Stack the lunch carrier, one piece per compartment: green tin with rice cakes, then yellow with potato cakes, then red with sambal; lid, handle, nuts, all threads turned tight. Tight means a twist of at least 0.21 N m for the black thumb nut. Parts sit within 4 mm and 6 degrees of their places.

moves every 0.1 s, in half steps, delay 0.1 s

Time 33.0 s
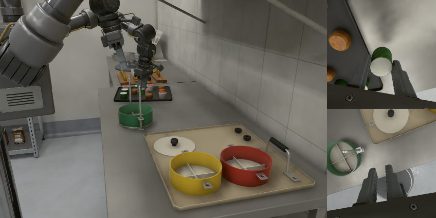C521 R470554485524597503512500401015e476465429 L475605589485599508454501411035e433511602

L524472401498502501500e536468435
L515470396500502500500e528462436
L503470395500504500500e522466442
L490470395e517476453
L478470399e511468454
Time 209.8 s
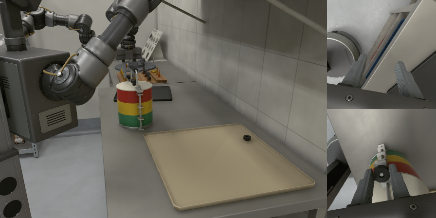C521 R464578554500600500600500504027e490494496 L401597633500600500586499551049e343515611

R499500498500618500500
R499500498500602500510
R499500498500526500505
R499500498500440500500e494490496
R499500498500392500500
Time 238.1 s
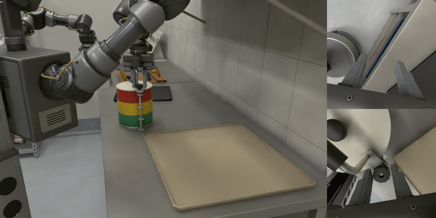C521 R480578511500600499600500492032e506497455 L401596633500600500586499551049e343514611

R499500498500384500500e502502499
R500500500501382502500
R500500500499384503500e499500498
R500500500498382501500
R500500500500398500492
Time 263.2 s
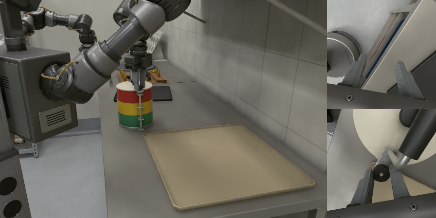C521 R480579511500600500564500577027e507497455 L401596633500600500586499551049e343515611

R500500500500616500500
R500500500500618500500
R500498500500620500500e497498499
R500498500499618498500
R500498500499610498500
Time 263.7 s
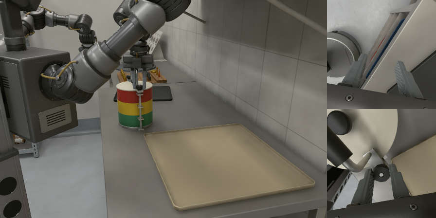C521 R479579511500600500599500484027e507497455 L401596633500600500586499551049e343515611

R500498500500570500500e496496500
R500498500500530500500
hold
hold
hold
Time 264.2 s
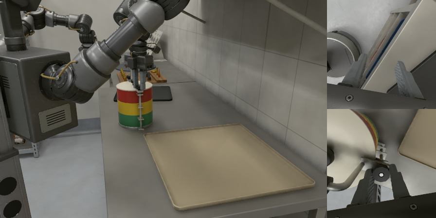C521 R479579511500600499577500437027e506496455 L401596633500600500586499551049e343514611

hold
R502498499500500500510
R502498499500500500505
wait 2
R500500500500474500500
R498500501500432500500
R498500501500398500500e499500503
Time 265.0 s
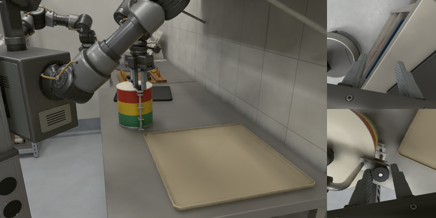C521 R480579511500600499584500446032e506497455 L401596633500600500586499551049e343514611

R500500500500384500500
R500500500500384500500
R500500500500382500500e502502499
R500500500500382500500
R500500500500384500500e499498498
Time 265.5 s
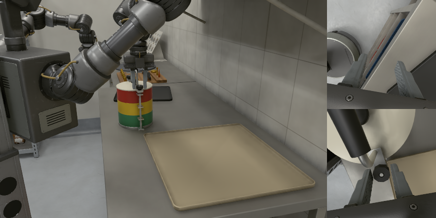C521 R480579511500600499594500534032e507497455 L401596633500600500586499551049e343515611

R499500498499384503500
R499500498498384501500
R500500500500406500500
R500500500500450500500
R500500500e498496496
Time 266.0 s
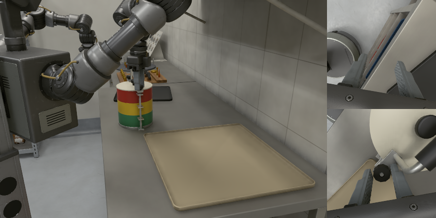C521 R480579511501600499525501597032e507498455 L401596633500600500586499551049e343515611

hold
R500500500500502500468
hold
hold
hold
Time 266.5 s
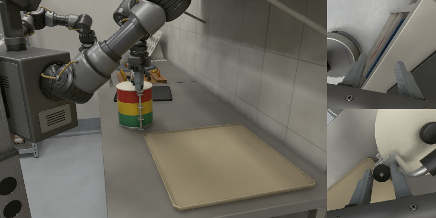C521 R480579511500600499519501598027e507497455 L401596633500600500586499551049e343515611

hold
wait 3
R500498500500522500500
R500498500500542500500
R500498500500554500500
R500498500500556500500
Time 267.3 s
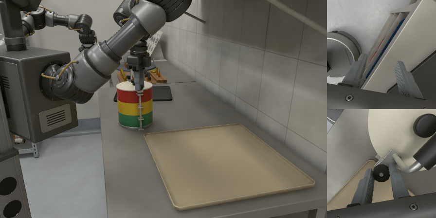C521 R480579511500600499537501593027e507498455 L401596633500600500586499551049e343515611

R500498500500556500500e496494497
R500498500500554500500
R500498500500544500500
R500498500499536498500
R500498500499530498500
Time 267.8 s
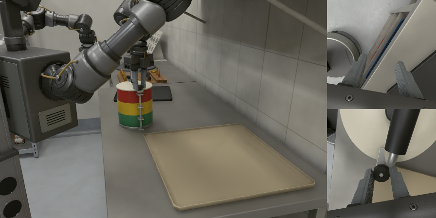C521 R480579511500600499574501568027e507497455 L401596633500600500586499551049e343514611

R500498500500530500500
R500498500502530499500
R500498500502530499500
R500498500500530500500e495496498
R500498500500530500500
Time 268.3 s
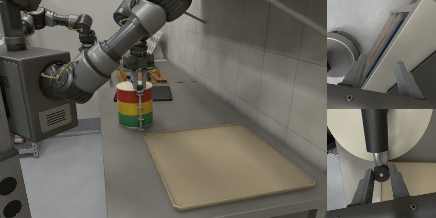C521 R480579511500600500589500546027e507498455 L401596633500600500586499551049e343514611

R500498500500530500500
R500498500500530500500
R500498500500530500500
R500498500500530500500
R500498500500530500500
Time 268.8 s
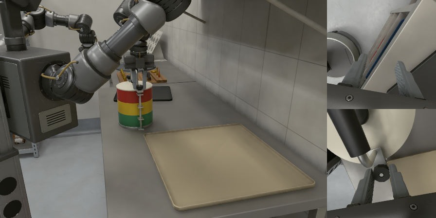C521 R479579511500600500598500521027e507497455 L401596633500600500586499551049e343515611

R500498500500530500500
R500498500499530498500e496494500
R500500500499528498500
R500500500500528500500
R500500500500530500500
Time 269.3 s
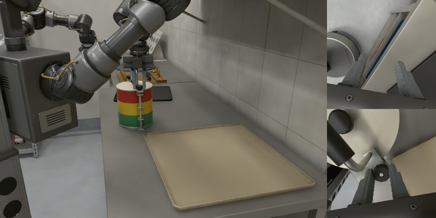C521 R479579511500600499600500493025e507497455 L401596633500600500586499551049e343515611

R500500500500532500500
R500500500500532500500
R500500500500530500500e496494497
R500500500500528500500
R500500500500524500500
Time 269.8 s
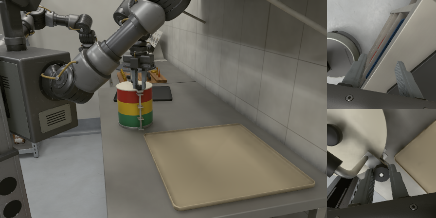C521 R479579511500600499594500467025e506496455 L401596633500600500586499551049e343514611

R500500500500516500500
R500500500500512500500
R500500500500512500500
R500500500500512500500
R500500500500512500500
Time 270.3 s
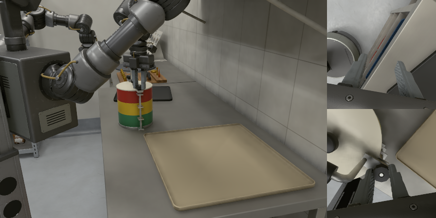C521 R479579511500600499590500457025e506497455 L401596633500600500586499551049e343514611

R500500500500512500500
R500500500500512500500
R500500500500512500500
R500500500500514500500
R500500500500514500500
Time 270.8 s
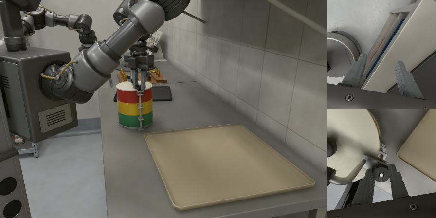C521 R479579511500600499587500451025e506497455 L401596633500600500586499551049e343514611

R500500500500496500500
hold
hold
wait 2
R500500500500498500510
hold
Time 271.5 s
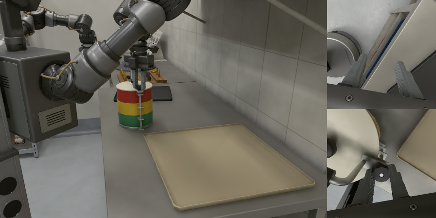C521 R479579511500600499587500450025e507497455 L401596633500600500586499551049e343514611

hold
hold
hold
hold
R500494500500488500500
R500488500500474500500
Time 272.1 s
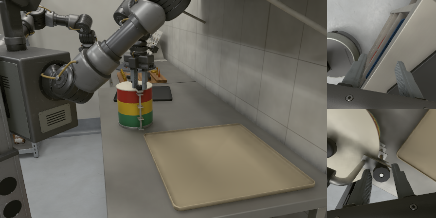C521 R479579511500600499587500451035e507497455 L401596633500600500586499551049e343514611

R500484500502456499500
R500482500502444499500
R500484500500438500500e492490493
R498486501500436500500
R497490504500436500500
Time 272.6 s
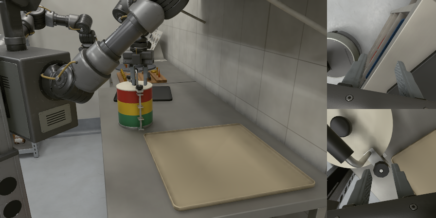C521 R480575511500600500600500494035e506496454 L401596633500600500586499551049e343514611

R496492511500440500500
R488494538500456500500
R476496568500472500500e477480570
R466498591500486500500e468478592
R464500601e463482599
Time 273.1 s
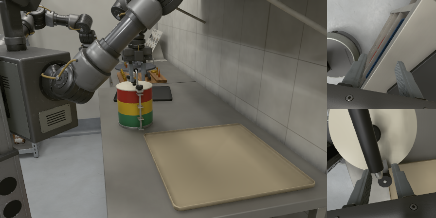C521 R476573520500600500594500533035e503493461 L401596633500600501586499551049e343514611

R464500601
R465500599
R466500593
R469500585
R476500564
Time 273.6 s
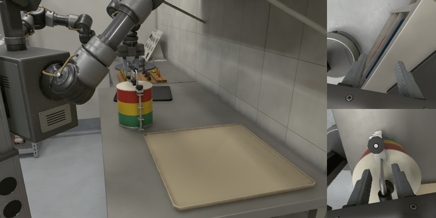C521 R467573546500600499594500534035e493491486 L401596633500600500586499551049e343514611

R485500541
R494498519
hold
hold
hold
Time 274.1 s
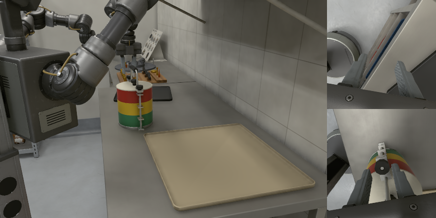C521 R464573553500600500594500534035e487491495 L401596633500600500586499551049e343514611

R500500500
R500508500
R502520499
R502528499
R502528499
R501520502500480500497
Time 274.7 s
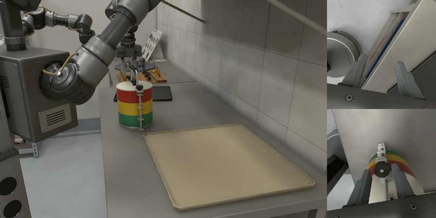C521 R464576553500600500594500534035e489493496 L401596633500600500586499551049e343514611

R500508500500444500500e491492500
R498502501500414500500
R499498498500404500500
R499498498500404500500
R500500500500402500500
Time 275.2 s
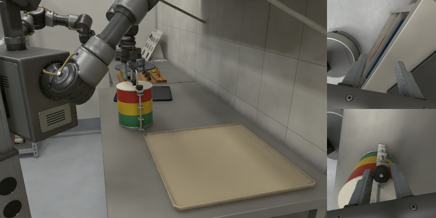C521 R464579553500600500566500575032e488492496 L400596633500600500586499551049e343514611

R500500500500424500500
R500500500500460500500
hold
hold
R500500500500500500468
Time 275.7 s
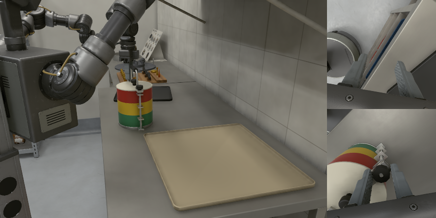C521 R464579553500600500519500598032e486491495 L401596633500600500586499551049e343514611

hold
hold
hold
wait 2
R500498500500524500500e498498496
R500498500500546500500
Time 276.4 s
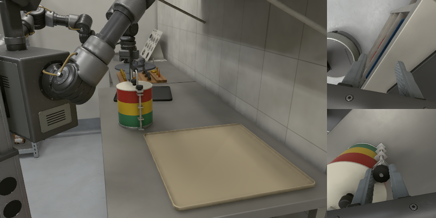C521 R465579553500600500520500598026e486490495 L401596633500600500586499551049e343514611

R500498500500560500500
R500498500500558500500
R500498500500548500500
R500498500500536500500
R500498500500530500500
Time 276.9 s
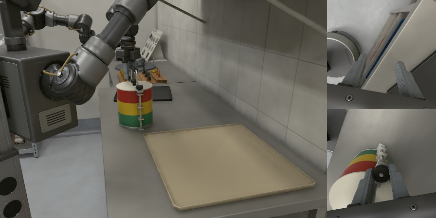C521 R465579553500600500559500581026e487492496 L401596633500600500586499551049e343514611

R500498500500530500500
R500498500500530500500
R500498500500530500500
R500498500500530500500
R500498500502528499500
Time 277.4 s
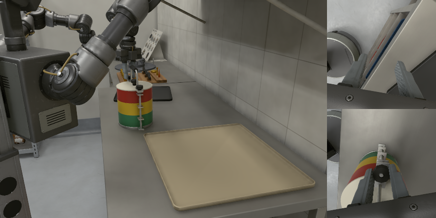C521 R465579553500600500578500563026e489493496 L401596633500600500586499551049e343514611

R500498500502522499500
R500498500500516500500e496496497
R500498500500512500500
R500498500500512500500
R500498500500510500500
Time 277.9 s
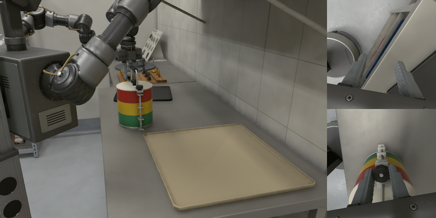C521 R465579553500600500587500549026e489493496 L401596633500600500586499551049e343515611

R500498500500510500500
R500498500500512500500
R500498500500512500500
R500498500500512500500
R500498500500512500500
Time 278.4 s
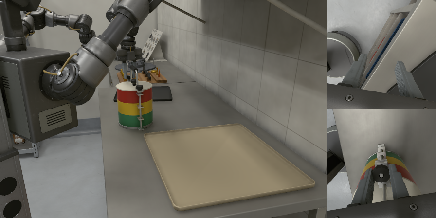C521 R465579553500600500591500541026e489493496 L401596633500600500586499551049e343515611

R500498500500512500500
R500498500500512500500
R500498500500512500500
R500498500500510500500
R500498500500512500500
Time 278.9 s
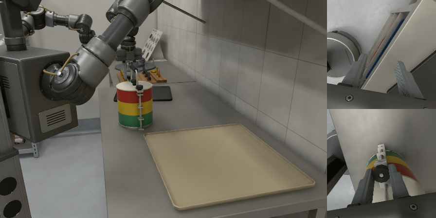C521 R465579553500600500594500533026e489494496 L401596633500600500586499551049e343515611

R500498500500512500500
R500498500500512500500
R500498500500512500500
R500498500500512500500
R500498500500512500500
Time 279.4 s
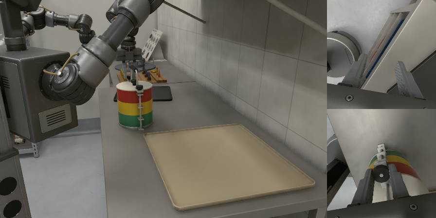C521 R464579553500600500597500525026e490494496 L401596633500600500586499551049e343515611

R500498500500512500500
R500498500500512500500
R500500500500498500500
hold
hold
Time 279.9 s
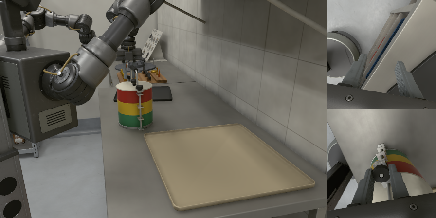C521 R465579553500600500598500519026e490495497 L401596633500600500586499551049e343515611

hold
hold
R500500500500500500510
hold
hold
hold
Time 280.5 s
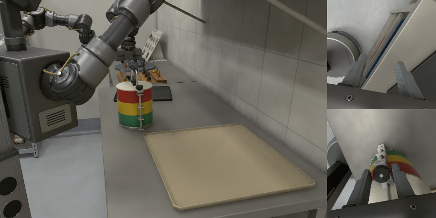C521 R465579554500600500598500521036e490495497 L401596633500600500586499551049e343515611

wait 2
R496478500
R488456504500500500540
R460444514500500500540
R429446523500500500540
R410450530500500500540
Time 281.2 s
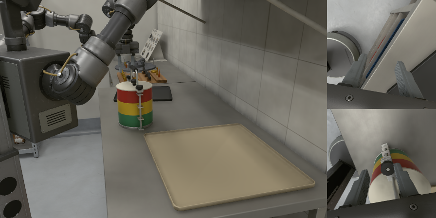C521 R459571555500600500598500521050e486491496 L401596633500600500586500551049e343515611

R405452534500500500540
R412456531500500500539
R421462526
R440470519
R460480514
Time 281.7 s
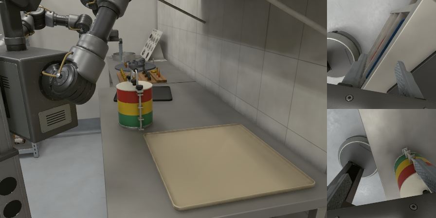C521 R437560563500600500598500521110e468485504 L400596633500600500586499551049e343515611

R481490507
hold
hold
hold
hold
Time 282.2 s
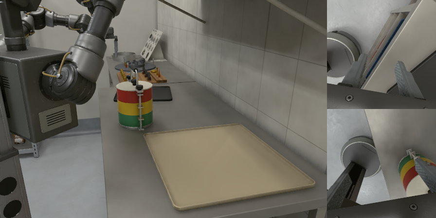C521 R434558564500600500598500521110e463484506 L401596633500600500586500551049e343515611

hold
hold
hold
hold
hold
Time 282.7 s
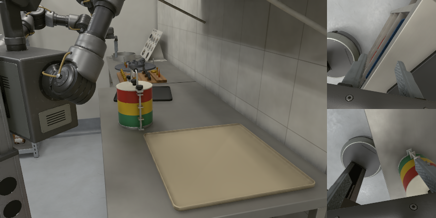C521 R434558564500600500598500521110e463485506 L401596633500600500586499551049e343515611

hold
hold
hold
hold
hold
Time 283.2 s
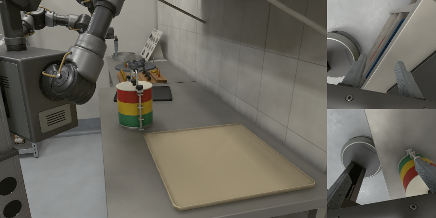C521 R434558564500600500598500521110e463485506 L401596633500600500586499551049e343515611

done
